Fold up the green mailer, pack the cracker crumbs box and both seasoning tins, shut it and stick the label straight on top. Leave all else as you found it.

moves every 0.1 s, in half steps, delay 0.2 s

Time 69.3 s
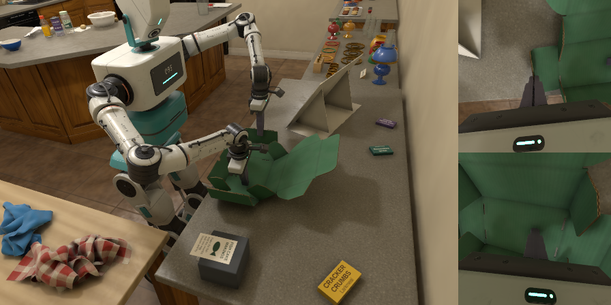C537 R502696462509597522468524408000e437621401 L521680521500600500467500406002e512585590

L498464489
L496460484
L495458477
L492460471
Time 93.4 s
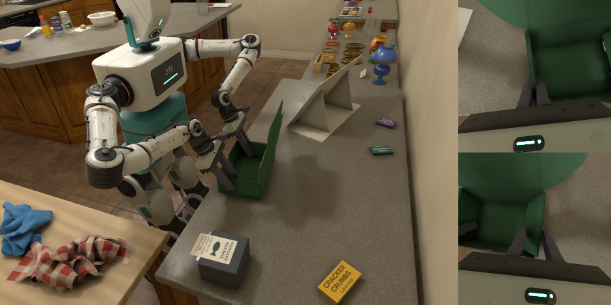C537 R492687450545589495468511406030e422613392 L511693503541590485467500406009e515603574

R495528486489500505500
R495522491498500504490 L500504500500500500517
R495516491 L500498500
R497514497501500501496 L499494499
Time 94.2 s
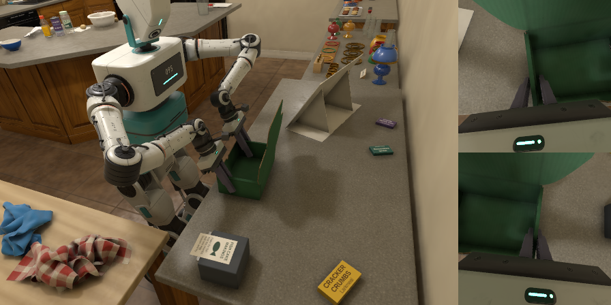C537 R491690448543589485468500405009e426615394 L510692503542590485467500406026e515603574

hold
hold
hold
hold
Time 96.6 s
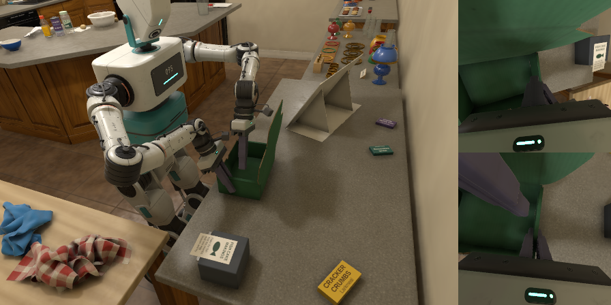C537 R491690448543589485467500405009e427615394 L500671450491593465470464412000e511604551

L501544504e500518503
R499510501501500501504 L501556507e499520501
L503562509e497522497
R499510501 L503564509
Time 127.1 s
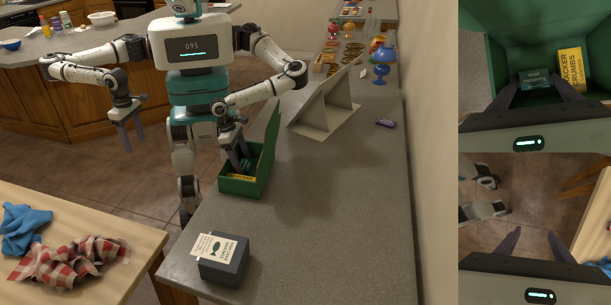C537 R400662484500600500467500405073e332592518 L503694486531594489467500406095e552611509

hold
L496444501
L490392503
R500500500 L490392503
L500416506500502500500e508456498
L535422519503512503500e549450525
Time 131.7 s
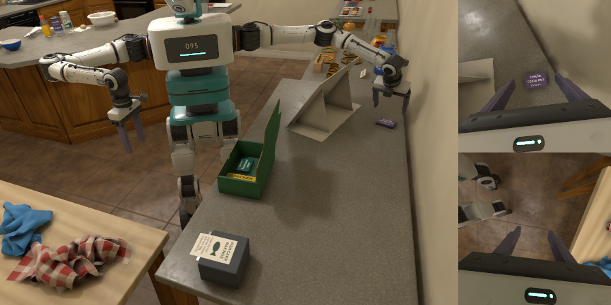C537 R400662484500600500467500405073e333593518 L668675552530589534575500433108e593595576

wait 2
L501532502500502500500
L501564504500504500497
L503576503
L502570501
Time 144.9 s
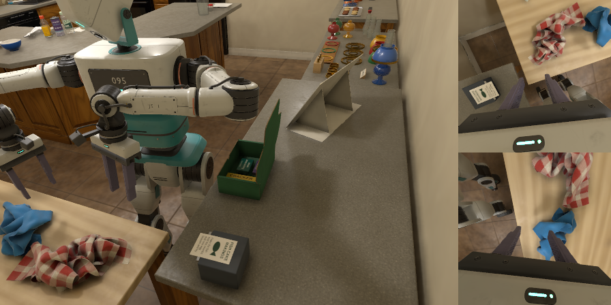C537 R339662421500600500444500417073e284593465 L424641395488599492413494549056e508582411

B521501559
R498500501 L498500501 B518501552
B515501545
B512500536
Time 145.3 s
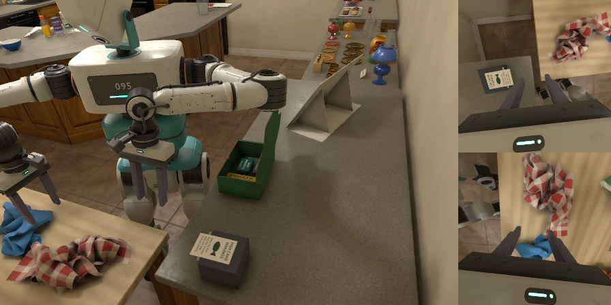C537 R354662400500600500460500408073e290593439 L442642389490599490406494533056e520582419

B509500527
B506500518
R499500502 L498500501 B503500509
B500500505
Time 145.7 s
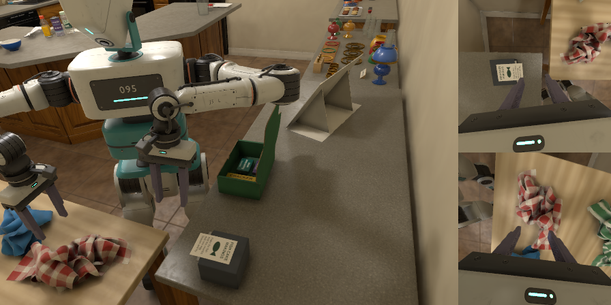C537 R366662388500600500471500404073e297593419 L454642387491599489403494522056e528582425

B496500509
L500498500 B492500519
B488500529
B484499537
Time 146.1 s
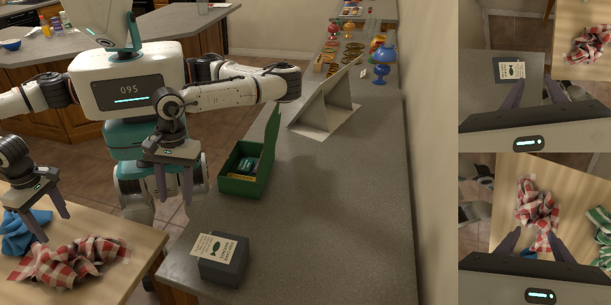C537 R368662387500600500473500404073e299593416 L456642388492599489402494519056e530582428

B481499545
L500500502 B478499553
R502498500 B476499559
B474498565
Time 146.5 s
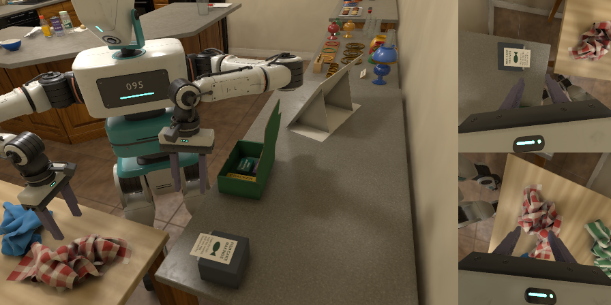C537 R380662389500600500486500401073e309593408 L467641402493599488400494507056e535582455

B471498570
L500500500 B469498574
R500500500 B468498577
B468498579
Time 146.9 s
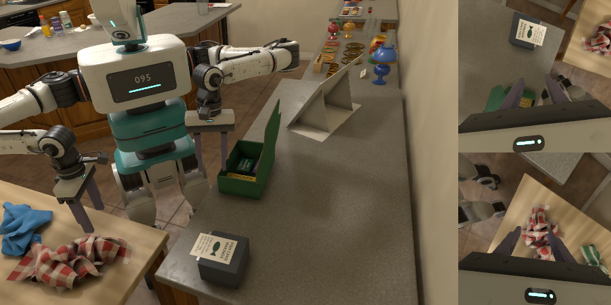C537 R396662394500600500504500400073e321593401 L480642422495599487401494489056e537582483

B467497580
B467497580
B467498579
B469498577
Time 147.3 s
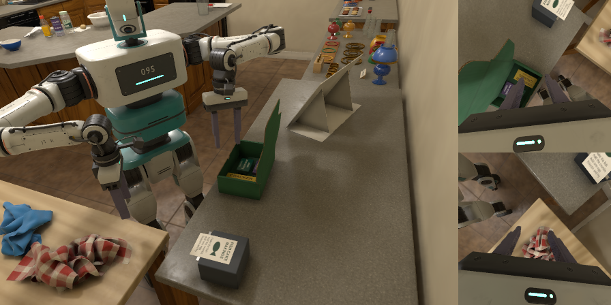C537 R415662406500600500528500404073e341593395 L490642453499599486406494465056e531582526

B470498574
B471498569
B473498564
B476498558
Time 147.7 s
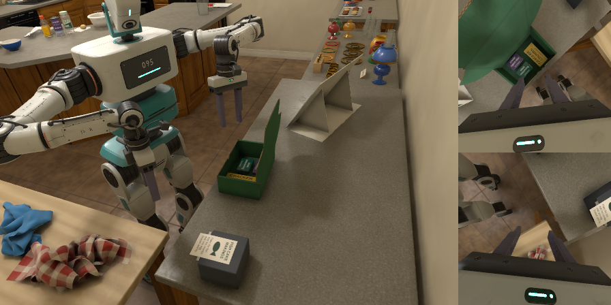C537 R431662422500600500550500413073e361593393 L492642486502599486417494444056e515582566

B479499551
B483500544
B486500536
R499500499 B489500527
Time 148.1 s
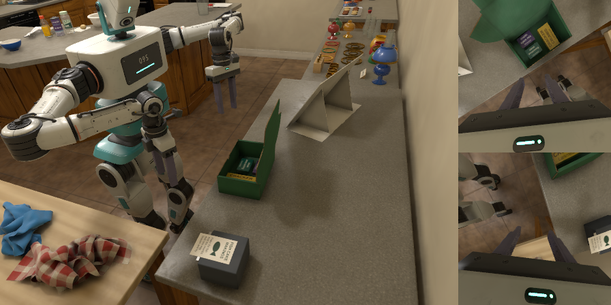C537 R440662436500600500564500424073e376593395 L488642510505599486429494430056e496582593

L500500497 B492500518
B496500509
L500500497
hold
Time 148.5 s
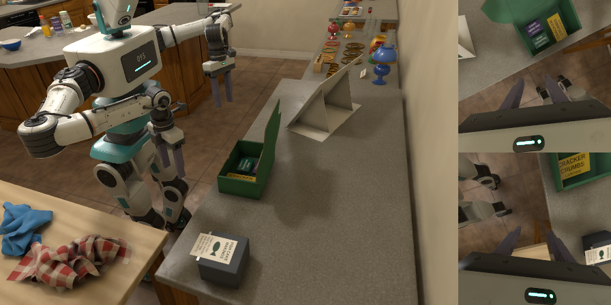C537 R443662443500600500571500430073e384593397 L485641521506599487435494424056e486582605

hold
hold
R507502502500506500487 L504494496499504499500
R548512508502536496500 L527468476493522493500
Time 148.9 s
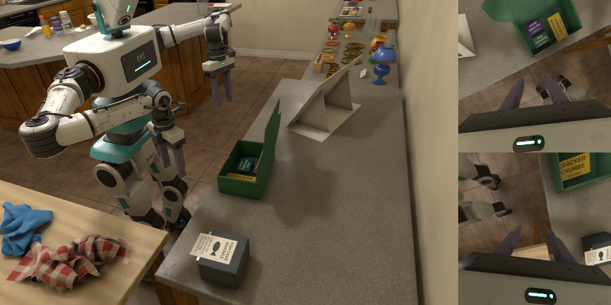C537 R443662444500600500571500430073e384593397 L485641521506599487435494424056e485582605

R590522513502570490474 L550440454487540485500
R610526517503584489500 L564428445485548481500
R614526518502586487487 L567428442484550479500
R611526518502586487500e579514537 L568434438483552481500
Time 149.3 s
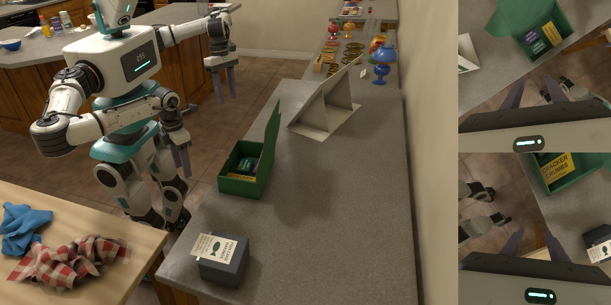C537 R453664445503600500550498413048e391594399 L491635516509598481424494435056e485580604

R608524518502584487495e573510539 L571444436481554479500
R584520513502566490500e559508536 L576464432480560475500
R556512509502542493500 L580480428479566473500
R527504503500520494500 L583494425477568472500e509530457
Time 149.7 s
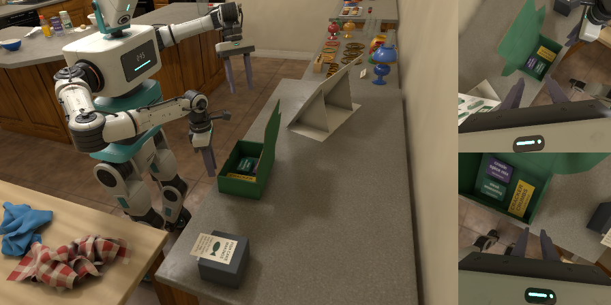C537 R477670449510599497487498401030e409597407 L506620503512593464405501470056e486579598

R508502500500506497500 L580508428477564475500e507532451
L562512444481550479500
L540510464488532484500
L519506483495516491500
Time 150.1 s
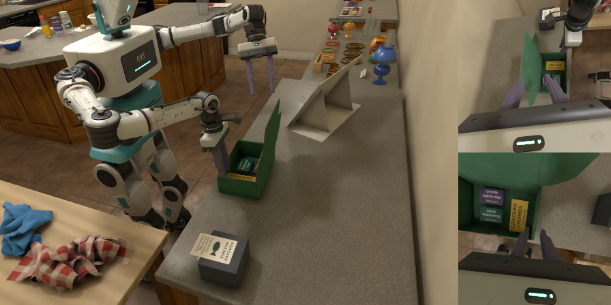C537 R485671450513599495467500405030e414598411 L523618487506584445403518518056e488585588

L506502495497504497500
hold
hold
R501526499 L501522483503500506494
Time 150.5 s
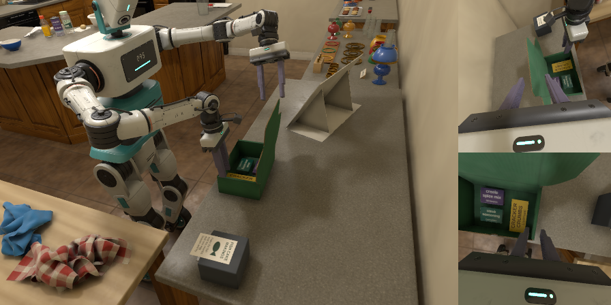C537 R485672450513599495468500405030e414598411 L529619482502580440409526532056e488587582

R504552499500500500496 L502542466505500512474
R507566496 L501552459505500514500
R507560496500500500486 L499548466505500514470
R504536499 L492528483504500513500
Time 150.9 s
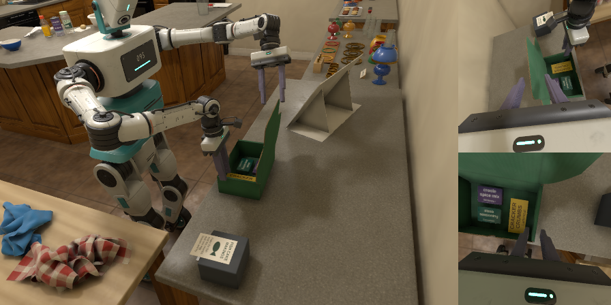C537 R485677450513599495468500405030e415601411 L529624479499581441408522532044e487589577

R501510501499500499471 L489508497504500510486
hold
L500500503
L501500501
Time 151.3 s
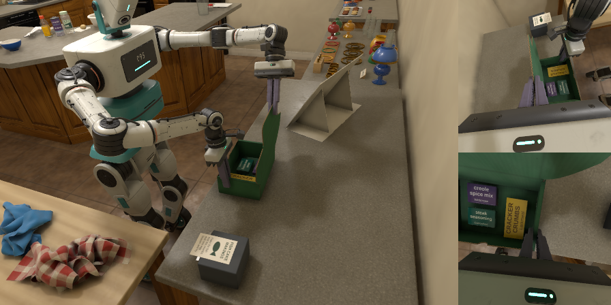C537 R486685450513599495468500405009e416605413 L528630474490582444406511533003e486590567

L501500501499498496500
R500502500 L497502503495498483500
R500506500 L494502505492498470500
R500508500 L493502507489500464500e510514585
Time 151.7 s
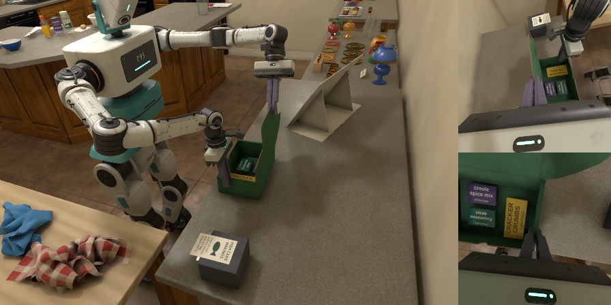C537 R486685450513599495468500405008e416605413 L527630474490582444406511533002e486590568

R499510499e500504500 L491506505487500455500e506510587
Re500502500 L490508507483500445500
L487512506480498440500
L488514505480500440500
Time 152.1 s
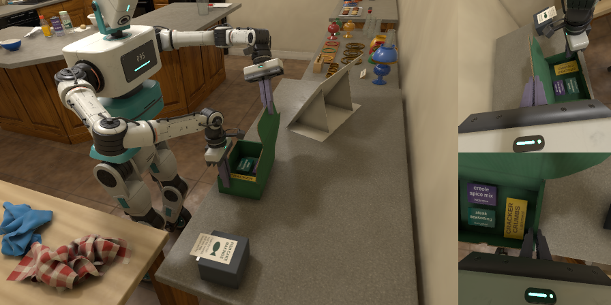C537 R486685450513599496468500405008e416605413 L525631475511577437412538530002e488594586

R497510497500502500500 L488516505482500444500
L491516502484502447500
L492518500483502448500e476600524
L494518500483500448500e458636516
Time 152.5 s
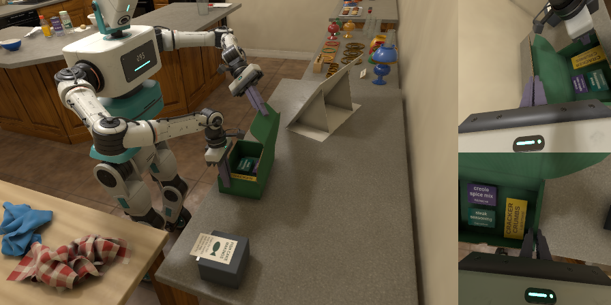C537 R487686450513599496468500405008e416605413 L521634477544550426442579519002e486605603

R496510498 L497518500481500447500e444636513
L501518499481500447500e432628505
R496510498500500500518 L501516499483498448538e414632494
R496506498 L501512501489498464500e427596488
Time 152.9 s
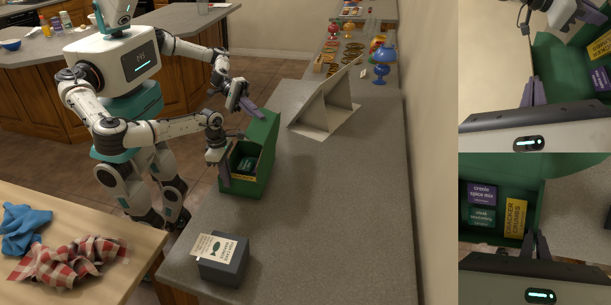C537 R487686450513599496468500405008e416605413 L519637477557522421474596509002e478627606

R496500498 Le466540493
R496498498
R500496500499500499500 L501502499
hold
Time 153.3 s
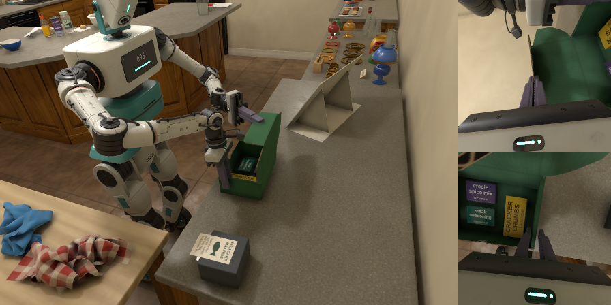C537 R486686450513599496467500405026e415605413 L519639477559499420501600500008e464647605

hold
L501504499500498500500
hold
hold
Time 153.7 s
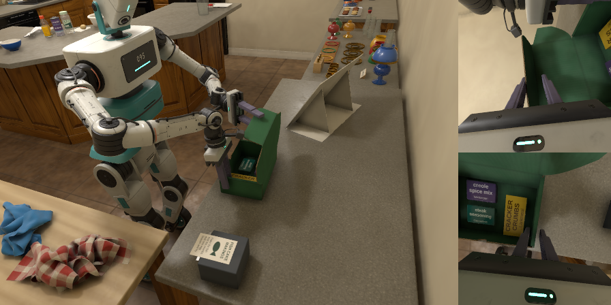C537 R486685450513599495467500406026e415605413 L519639477560500420500600500040e464646605

R494446503 L475488538506500519510
R487396504500496500504 L452472573512500537508
R487388498499472499500e480448481 L461464573522494545500
R493404490497448497500e477452480 L482464554529490547500
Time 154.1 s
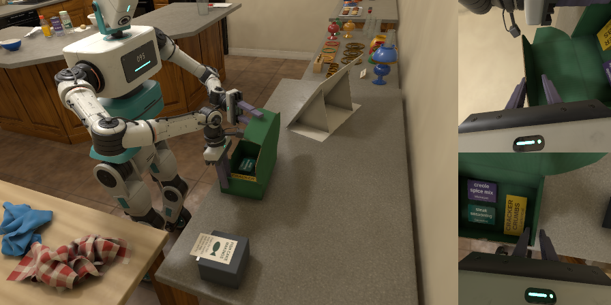C537 R486681450513599495467500405026e415603412 L518638480560504420495600501040e465644608

R500412482497436497508 L494464544533488548497
R505414479496430498500 L505470544535486554500
R514412479496424496504 L511472544537486556500e543422455
R530426470496422496500 L528488540538486557500
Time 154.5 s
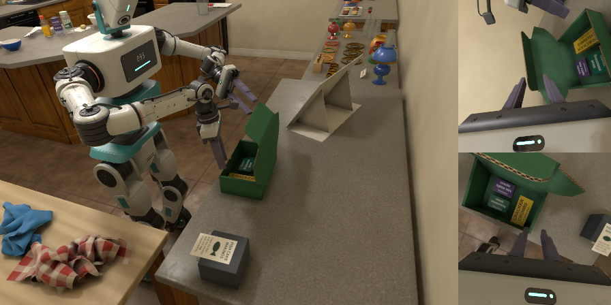C537 R484656447517599500507498400034e409591407 L513630495557545431456587520047e480617613

R547446460496420496500 L549510534538486560500
R560464459496424496504 L561524526535486557497
R563482459496434496500 L559532517527488545500
R563492462495442494500e545492532 L557534513524488535500
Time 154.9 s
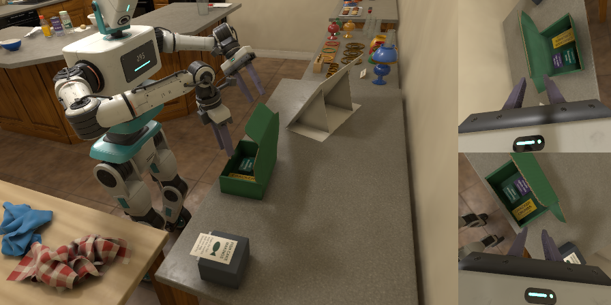C537 R492641440518598508561495421042e412588409 L521629503535582455421552534044e486604599

R561496463495446494500e548492538 L558534510523490531500
R556496466496452496500e543494542 L553530508520490528500
R547500471496462496500 L545528508516492523500
R529500482497478497500 L527518506509494513500
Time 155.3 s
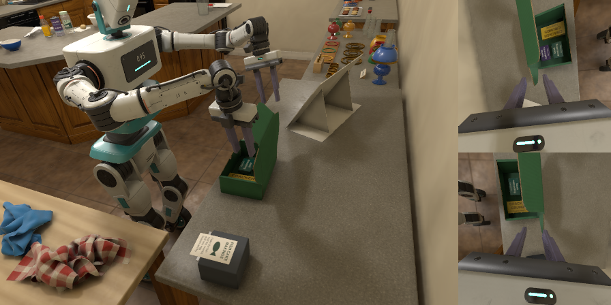C537 R504639433517598513586491450042e419587415 L531635505514595471409524535044e488599586

R510500493499492499500
hold
hold
hold
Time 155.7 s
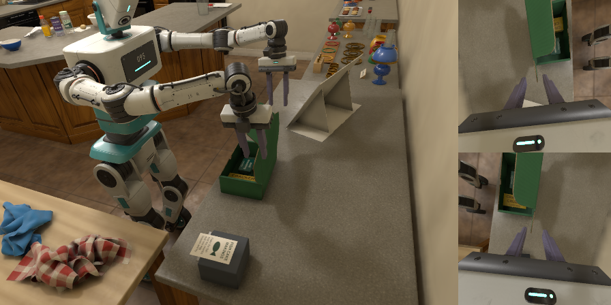C537 R511639429516598515594490468042e426586422 L537639506503598478406510533044e487595574

hold
hold
R499502499 L501502499
hold
hold
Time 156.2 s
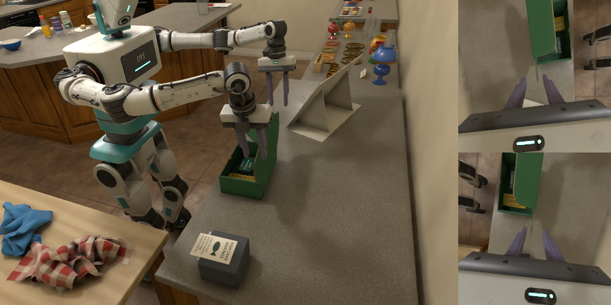C537 R511639429516598515594489468042e426586421 L537639506504598478406511532044e487595575

hold
R497520506494500487497 L494522500496500487496
R494542511491500475487 L489542499491500475486
R494552514495500483500 L487552498492500483500
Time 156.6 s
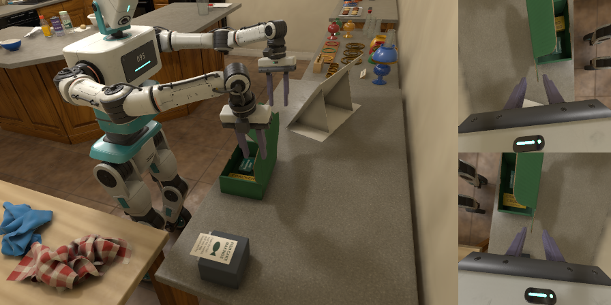C537 R511641429520597513593485468042e423587418 L537641506508597477406515532044e488597578

R504550513500500497474 L495552491499500499478
R502540509503500506500 L496540493503500506500
R493520507503498506484 L490518498503500506484
R488502505 L487502504501500504500
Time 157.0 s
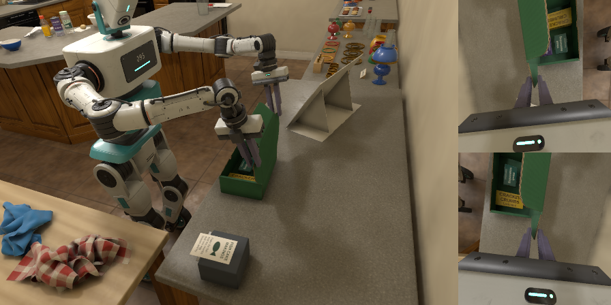C537 R510650432526596511592479468016e418593414 L536651505514596475408521531016e487604584

R491498502500500500500 L491498502
R488500505504522499500 L489502502496480501500
R481504509510550496500e466498474 L479504503490450501500
R477504516513566494500 L470504503486434502500
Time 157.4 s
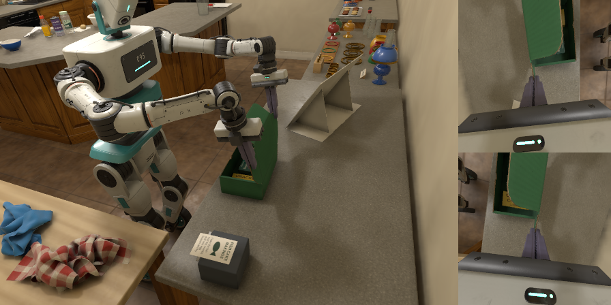C537 R508652432525596512592481466002e418594414 L534652506512596476406519530002e487605583

R476504519513570494500 L470504500484432503500
R479506522514570495500 L472506496486432505500
R483506523514570495500 L472506493486430505500
R486506526514570495500 L474506489486430505500
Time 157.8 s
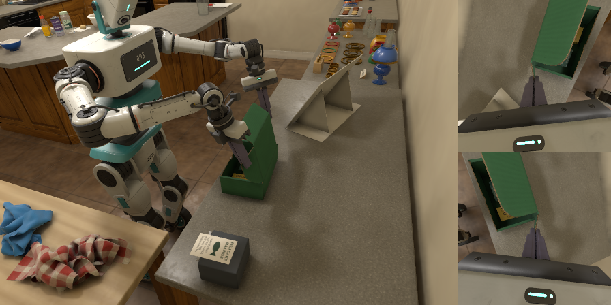C537 R503653436535593505559482421002e409594407 L527653506525594475405518474002e486612590

R489504526514568495500e504498502 L475506485484432503500e497514481
R493504528516568494500e511494506 L477506483484432503500
R496502528516570494500 L480504481484432503500
R500502527516570494500 L483504478483432505500
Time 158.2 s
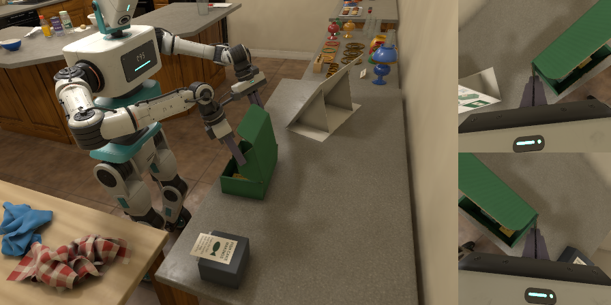C537 R500654441540592496517489402002e408595407 L522654503534592479427511433002e485615588

R504502526516568494500 L484502477483432505500
R496510520509548486500 L484510485483452493500
R484518512497520476500 L480518499486480478500
R477522507490504468500 L478522509487496468500
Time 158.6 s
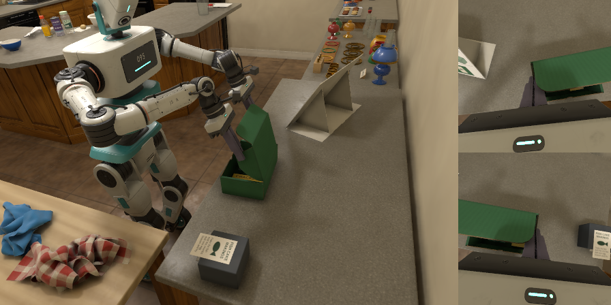C537 R501655447541590486467500406002e413596410 L518655499541590486469500405002e483619579

R476524506490500468500 L477524510489500467500e487530539
R480526505489502470500 L481528509490500468500e486528535
R481528503489502470500 L483530508489498470500e483532529
R483530505489500470500 L483532508489498470500e482536525
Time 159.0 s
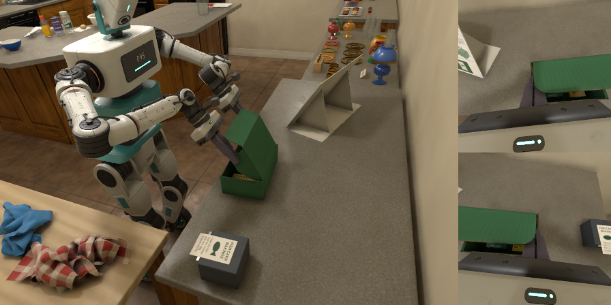C537 R496660449561576478464502407002e407601407 L513660500561577480471498404002e481626585

R486528502489502470500 L484530506489498467500e481534520
R489528502490502468500 L488530505489500467500
R490530501490500468500 L491532505489500467500
R493520501491500478500 L493522504491500478500
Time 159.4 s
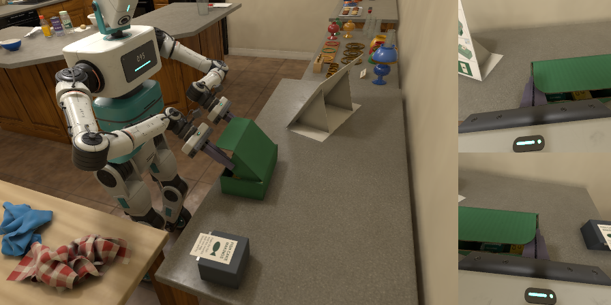C537 R492666451577557472464504407002e403611406 L510666501578557474471497404002e477633590

L497510503
R501498499 L501502501499498499500
R501498499501502499500
hold
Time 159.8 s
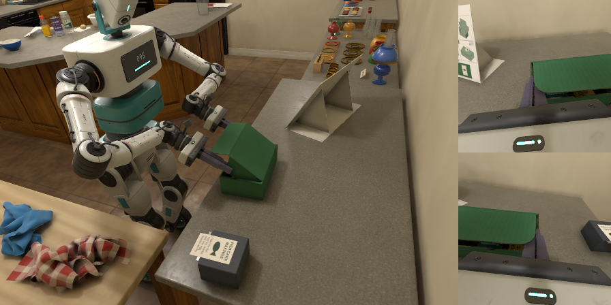C537 R491670451584546470465503406002e400619407 L509670502584546472470496405002e473638593

L501500501500500500512
hold
L500500500499498499500
L481490506
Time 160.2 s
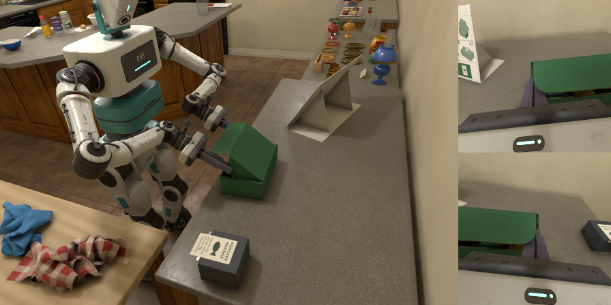C537 R491670451584546470465504406002e400619407 L509670502584546472470496405002e473638593

L455476516
L467476538500508500500e503488545
L505490565500522500505e507456612
L538488557515538505500e516418628
